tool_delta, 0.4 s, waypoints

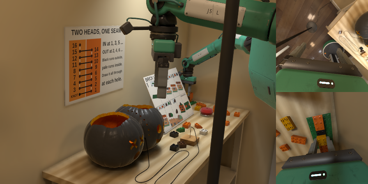R 346 515 2131, 0 100 0, -82 0 57, 31. L 63 181 803, 0 100 0, -1 0 100, 110. Base. Camera 1345, 1 24 97, 100 -5 0

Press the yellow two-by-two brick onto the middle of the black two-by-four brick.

R500500508500500500490 L500500500 B500500500
